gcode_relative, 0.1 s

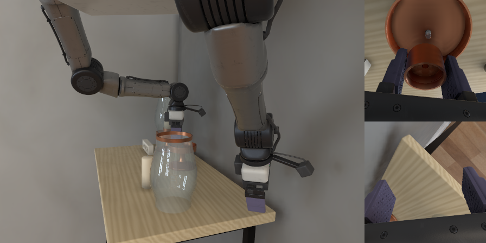R 35 -301 92, 39 -16 -91, -89 18 -41, 94. L 412 -29 127, 0 0 -100, -99 -11 0, 48. Base. Camera -573 -208 351, 97 16 -16, 16 -99 2

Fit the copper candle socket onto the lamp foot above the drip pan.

T2 G91 G1 X0.6 Y-6.6 Z-2.3 A0.0 B0.0 C0.0 S38.1
